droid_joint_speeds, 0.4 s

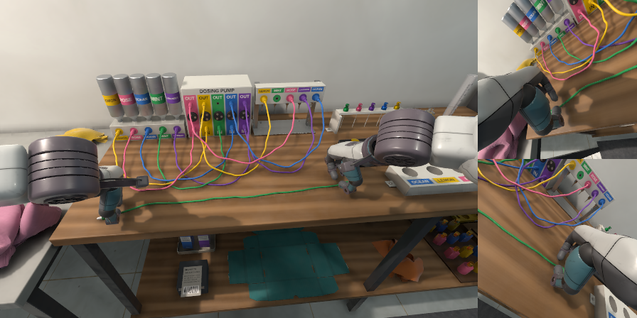R joints 141 71 -115 126 51 -62 58, 682 -325 813, 2 -15 -99, 99 11 0, 5, tips 24 40 133, 26 77 135, 9 54 92. L joints 136 63 -110 134 48 -86 88, 630 266 816, -4 15 -99, -97 -25 0, 5, tips 24 -40 133, 27 -76 136, 9 -54 93. Torso joints 287. Base. Head -5 38. Camera 263 -7 1248, 78 -6 -62, -8 -100 0

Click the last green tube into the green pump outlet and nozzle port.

[-0.07, -0.02, -0.01, -0.02, -0.08, 0.03, 0.05, 0.95, 0.000, 0.000, 0.000, 0.000, 0.000, 0.000, 0.000, 0.000, 0.000, -0.05, -0.02, -0.04, -0.02, -0.06, 0.02, 0.04, 0.96, 0.000, 0.000, 0.000, 0.000, 0.000, 0.000, 0.000, 0.000, 0.000, -0.002, 0.000, 0.000, 0.000, 0.00, 0.00]
